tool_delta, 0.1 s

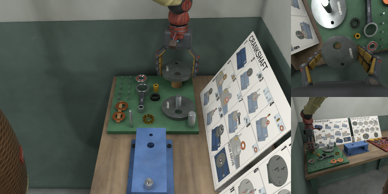R 91 667 933, -1 100 -1, -97 0 25, 115. Camera 743, -3 64 77, 100 4 0

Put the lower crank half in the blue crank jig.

R500500490500500500489
